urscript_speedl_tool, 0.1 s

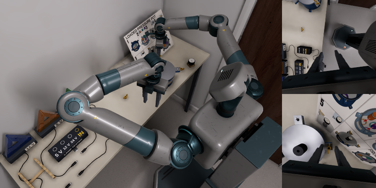R 117 1079 1150, 0 100 0, 10 0 99, 50. L 44 861 598, 0 100 0, 91 0 -41, 50. Base. Camera 1189, -1 80 60, 100 1 0

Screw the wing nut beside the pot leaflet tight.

speedl(in_tool([-0.031, -0.016, 0.001, 0.00, 0.00, 0.00]), a=5) # right
rq_move(155) # right
speedl(in_tool([0.000, 0.000, 0.000, 0.00, 0.00, 0.00]), a=5) # left
rq_move(155) # left
set_base([0.000, 0.000, 0.00])
